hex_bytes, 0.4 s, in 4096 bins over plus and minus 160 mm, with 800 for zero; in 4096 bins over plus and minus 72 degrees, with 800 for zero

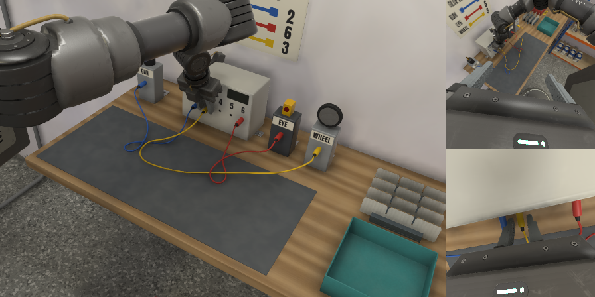R -7 687 1035, 19 93 32, 86 0 -51, 26. L -382 250 831, 75 66 1, -9 12 -99, 110. Base. Camera 1618, 4 63 78, 100 -6 0

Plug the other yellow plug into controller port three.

7FD7F7779800800800C46800800800800800800000800800800
